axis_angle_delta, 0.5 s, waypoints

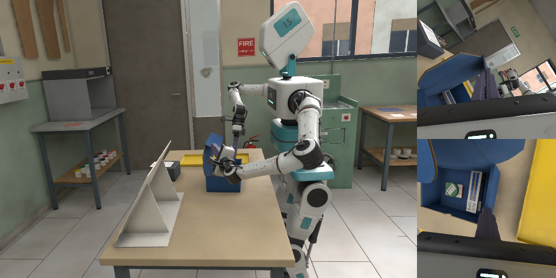R 334 -68 891, 18 33 -93, -11 -93 -35, 0. L 442 142 1017, 27 -95 16, -37 5 93, 2. Base. Camera 448 1474 1427, 1 -96 -27, -100 0 -5

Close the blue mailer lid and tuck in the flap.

right position: 0.1 0.0 -0.6; rotation: -0.68 -0.25 0.69 0.3; gripper: 0.0
left position: 0.9 -0.2 -1.6; rotation: -0.12 -0.99 0.03 21.7; gripper: 0.0
